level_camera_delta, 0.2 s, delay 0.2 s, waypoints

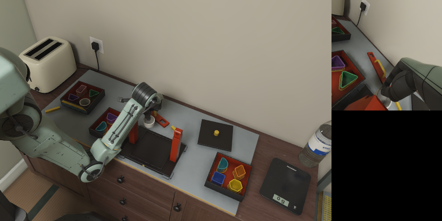R -11 876 799, 4 100 -3, 23 2 97, 0, tips 19 44 149, 23 60 150, 8 54 75, -14 52 68. Base. Camera 1798, 5 72 69, 100 -7 0

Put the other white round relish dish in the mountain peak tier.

R404500504500500501500t502515495i502493496m500500501r500499500 B501500500
